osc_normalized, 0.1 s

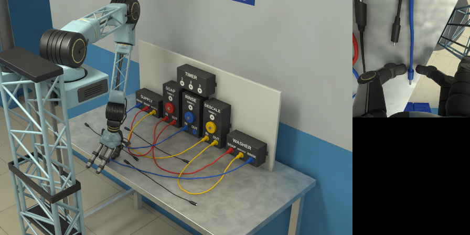R 330 133 5, -10 12 -99, -98 -20 8, 20, tips 0 -23 158, 30 123 159, 0 20 160, -30 125 157. Camera -898 -1564 1382, 62 62 -48, 71 -71 0

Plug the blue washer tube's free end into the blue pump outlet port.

[0.000, 0.000, 0.000, 0.000, 0.002, 0.013, 0.74, 0.000, 0.000, 0.000, 0.000, 0.000, 0.000, 0.000, 0.000, 0.000, 0.000, 0.000, 0.000]
